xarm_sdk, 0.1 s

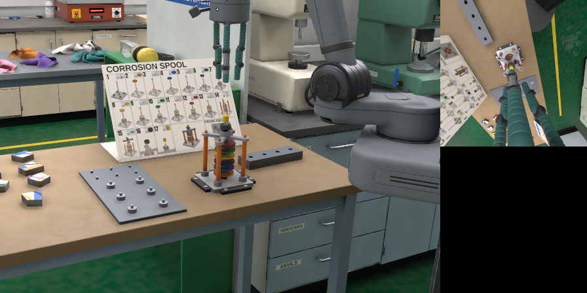R 519 -66 1098, -1 1 -100, -96 27 1, 40. Camera -2 1298 1401, 34 -88 -32, -93 -37 3
arm.set_servo_cartesian([519.1, -65.8, 1098.1, 179.6, 0.5, -106.0])
arm.set_gripper_position(263)

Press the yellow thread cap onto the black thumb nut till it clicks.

finish()
